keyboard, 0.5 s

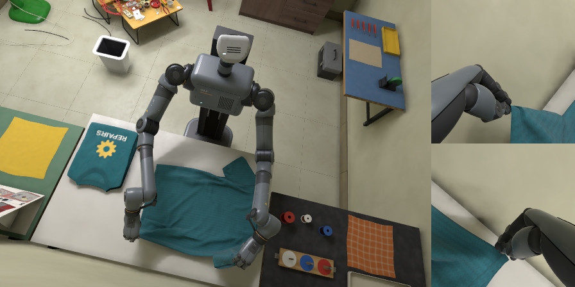R -210 1229 30, -1 97 -25, -8 -25 -97, 0, tips 13 49 122, 24 50 124, 6 54 128, -13 48 121. L 236 1131 -73, -30 86 -41, 53 50 68, 0, tips 15 -40 124, 24 -52 125, 6 -44 123, -13 -48 121. Base. Camera 1324, 12 92 38, 99 -13 0

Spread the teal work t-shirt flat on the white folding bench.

R> a1 f2 w14 i1 L> d8 w34 i1
